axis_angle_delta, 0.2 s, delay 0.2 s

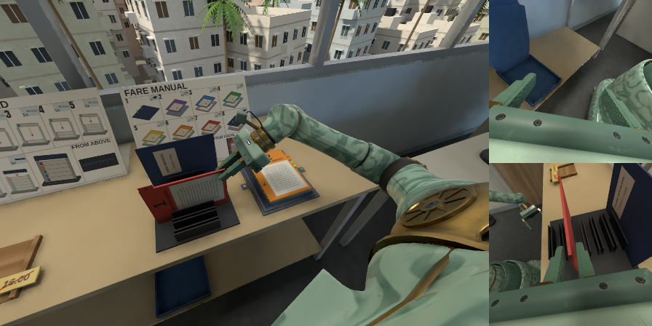R 471 -212 942, 23 78 -58, 96 -28 0, 19. L 361 246 615, 21 -85 -48, -97 -25 2, 110. Base. Head -37 43. Camera 163 -50 1303, 58 -44 -69, -61 -80 0

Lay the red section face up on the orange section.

right position: 0.4 1.5 -1.2; rotation: -0.12 -0.59 -0.80 0.3; gripper: 2.0
left position: 0.0 0.0 0.0
base: 0.0 0.0 0.0
